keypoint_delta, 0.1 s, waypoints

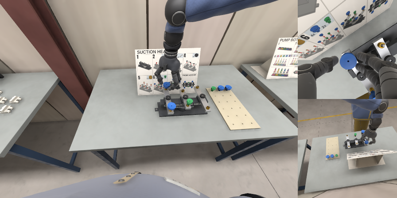R 102 431 492, 1 100 0, 83 -1 -56, 44, tips 0 -34 176, 15 33 178, -15 32 178. Base. Camera 578, 0 76 66, 100 0 0

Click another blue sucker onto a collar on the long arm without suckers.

R510472502497501502504500496t500499500i500500500m500500500
